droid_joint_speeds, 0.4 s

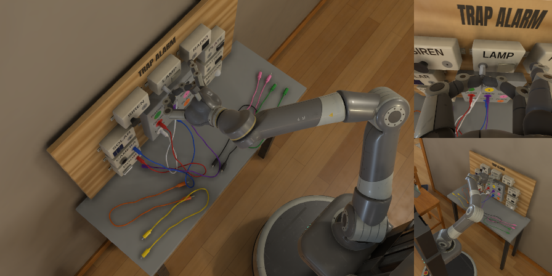R joints 49 41 101 104 93 -63 5, 728 194 340, 92 11 -39, 11 -99 0, 0, tips 0 -14 157, 30 105 172, 0 9 159, -30 105 171. Torso joints 497. Base. Camera 234 574 1490, 26 -28 -92, -70 -71 3

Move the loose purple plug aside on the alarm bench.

[0.13, -0.05, 0.12, 0.09, 0.05, -0.01, 0.03, 0.78, 0.000, -0.027, 0.007, 0.000, 0.029, -0.023, 0.000, 0.037, 0.010, 0.000, 0.021, -0.017, 0.000, 0.000, 0.000, 0.000]
